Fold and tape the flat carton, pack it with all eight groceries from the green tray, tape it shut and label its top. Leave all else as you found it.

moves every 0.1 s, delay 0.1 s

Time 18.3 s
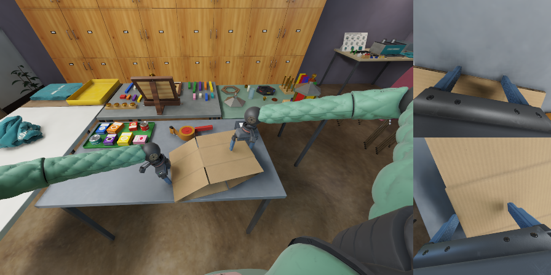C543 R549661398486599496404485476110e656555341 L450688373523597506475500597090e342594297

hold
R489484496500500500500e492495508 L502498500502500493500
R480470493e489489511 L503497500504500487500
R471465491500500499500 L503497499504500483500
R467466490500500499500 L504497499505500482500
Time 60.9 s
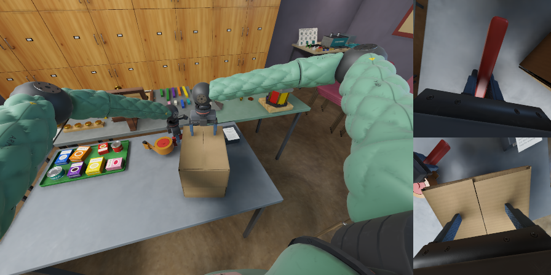C543 R498630394500600500600500503098e617540369 L452674429510599501539497408022e386553337

L468470467500502487500
L472470464500502487500
L477470460500502487500
L482470456500502487500
L487470455500502487500
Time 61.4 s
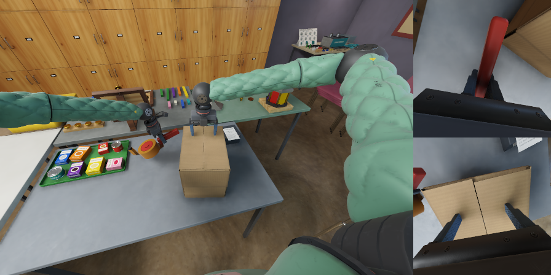C543 R498630394500600500600500503098e618541370 L439659410535594502534489407022e354548316

R500505499 L492470454500502487500
L496470453500502488500
L500470451501502487500e466506461
R501505499 L504470452501502487500
L508469452500502487500
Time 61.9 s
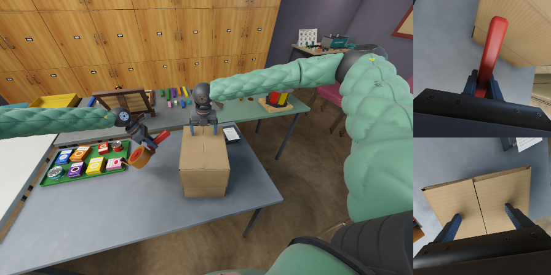C543 R498630394500600500600500503098e618541370 L438643386557582503528484405022e332549293

L511470452500502487500
L515469453501502487500
L517470454501502487500
L521469454501502487500
L523469457501502487500
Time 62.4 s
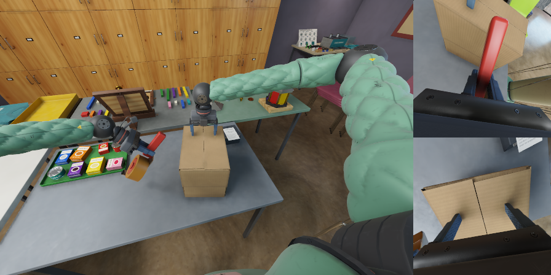C543 R498630395500600500600500503098e618541370 L446628361575566503521481404022e320554273

L527469458501502487500
L529470460501502487500
L533469462502502486500
L534469465502501487500
L537469468501501487500
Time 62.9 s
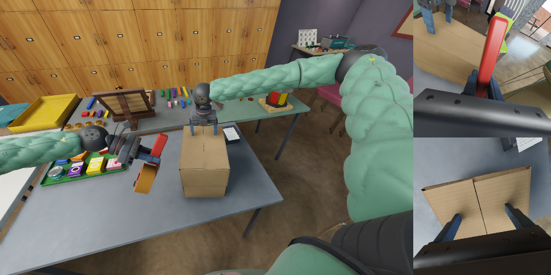C543 R498630395500600500600500503098e618541371 L461612341589545504514480403022e315561263

L540469471501501487500
L545471475502501486500
L547474480502501486500
L550478486502501486500
L553480492502501485500
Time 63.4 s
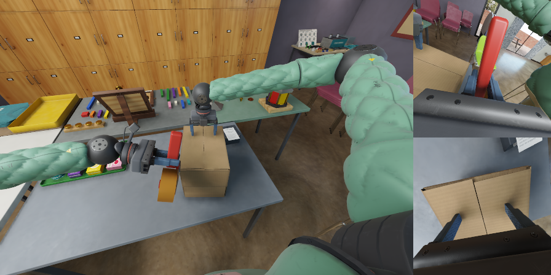C543 R498630395500600500600500503098e618541371 L484598329598521504508481402022e320573270

L551483498501501486500
L547485502501500487500
L535489504501500490500
L523493503501500493500
L511496502
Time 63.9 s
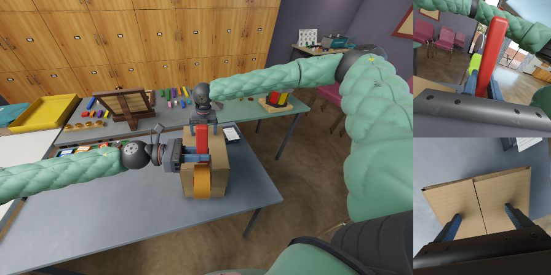C543 R498630395500600500600500503098e617541370 L505591330600501503503483401022e332594284

hold
L500498499
L500498499499500500500
L500499500
L499499508
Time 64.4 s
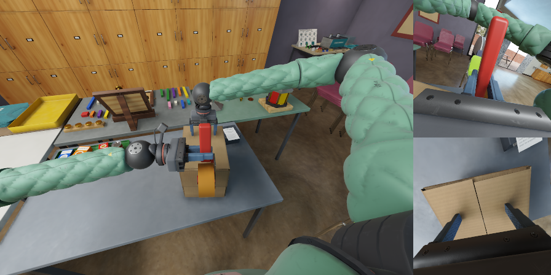C543 R498630395500600500600500503098e617541371 L506591330600500503503483402022e333594285

L497500516
L497500519
L497500519
L499499515
L499497512
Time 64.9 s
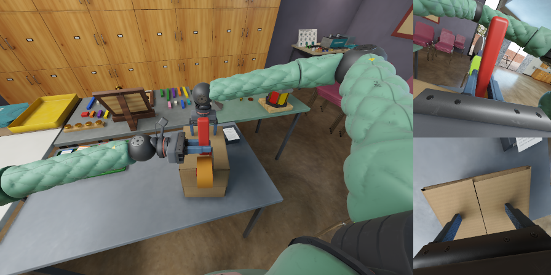C543 R498630395500600500600500503098e617541371 L504592340600500503503482402022e335596287

L500489507
L500483503
L500479500
L500479500
L500479500
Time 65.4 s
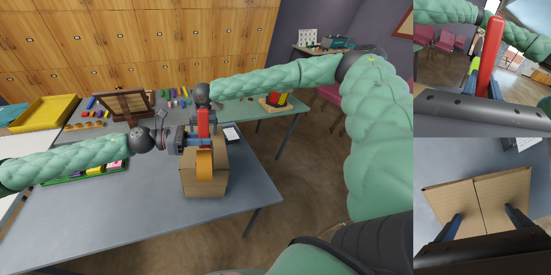C543 R498630395500600500600500503098e617541371 L504585342600500503503481402023e335590289

L501480500
L500484504e504501504
L500488508e505506504
L499494515e506508505
L499498521e508508507
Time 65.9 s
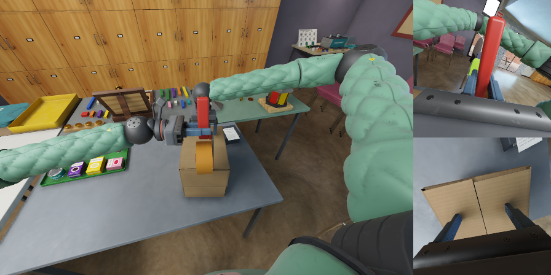C543 R498630395500600500600500503098e617541371 L504578346600500503503481402023e335587292

L499500527
L499500531
L499500529
L499501524
L500501514
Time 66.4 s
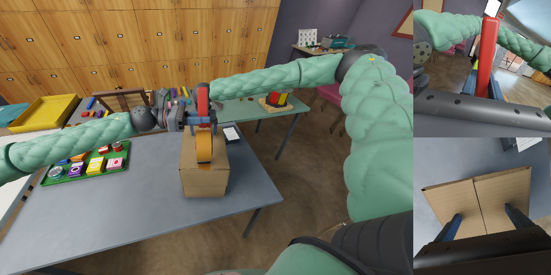C543 R498630395500600500600500503098e617541371 L504578360600500503503481402025e340588297

hold
hold
hold
R502494499
R507488498
R519486494
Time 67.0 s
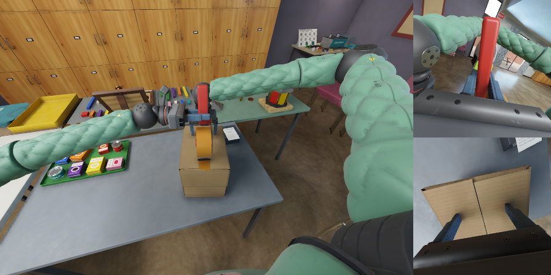C543 R499629394500600500600500503100e619540369 L504577361600500503503481402024e340588297

R532487491 L500501497
R541491489e534499480
R545495489
R543498490
R540501490
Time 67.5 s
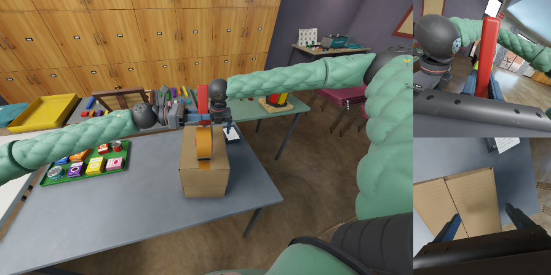C543 R518625390500600501600500503100e639540356 L504577361600500503503482402023e340588297

R528507493
R514512496
R504512498
R500509499e494502505
R499504499
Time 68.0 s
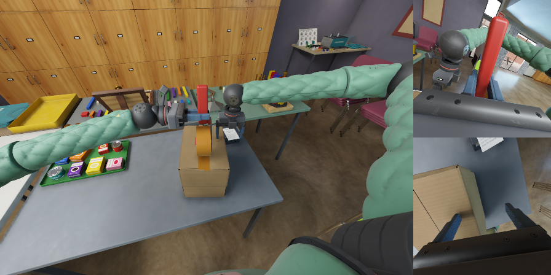C543 R528630388500600500600500503100e645543351 L503577361600500503503483402022e340589297

hold
hold
hold
R500502499
R500503499
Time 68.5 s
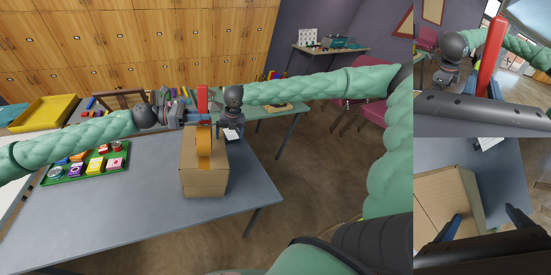C543 R528630388499600500600501503100e646543351 L504577361600500503503483401022e340589297

R500504499
hold
hold
hold
R500504499 L499502509496500500500
L499503520492500499500
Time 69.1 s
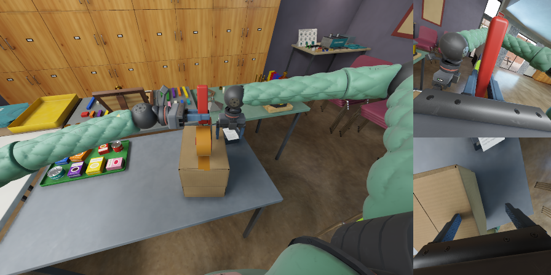C543 R528630388498600500600502503100e646544351 L503577362600500503503483402022e340589298

L498504530490500499500
R501505499 L498504534490500500500
L498505536491500500500
L498505536491500500500
L498506534491500500500
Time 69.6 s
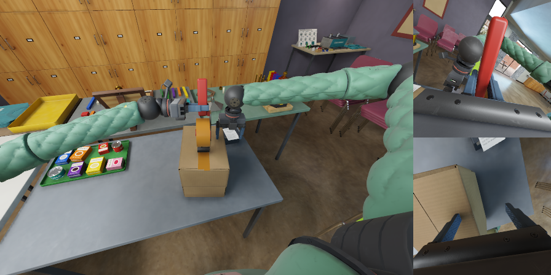C543 R528630388497600500600503503100e646544351 L503579379600500502502463407023e346587306

L498506534490499500500
L498508534490499500500
R500504499 L498508534490499500500e519506516
L498508534491499500500e520506516
L498508534491500499500e520501517
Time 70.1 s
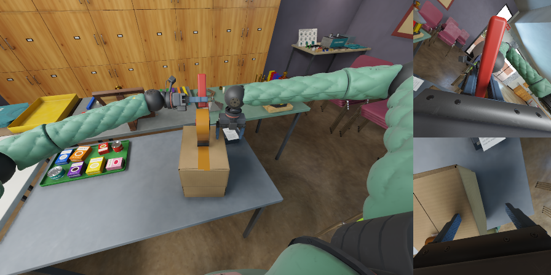C543 R528630388497600500600503503100e646544351 L502582398600500503502444417023e354586313

L498509534491500500500e522501518
L498509534490499500500e523502518
L499510534490499500500
L498511533491499500500
L498511531491500500500
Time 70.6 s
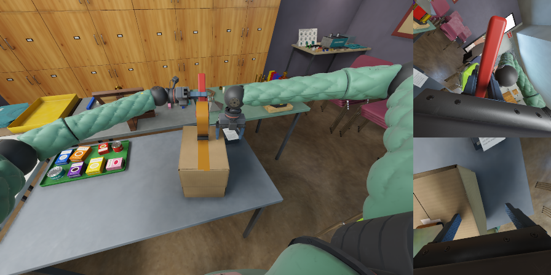C543 R528631388498600500600502503100e646544351 L502588416600500502502428431023e364585321

L498512532491500500500
L498512532491499500500
L499512532491499500500
L499512530492499500500
L499511528493499500500
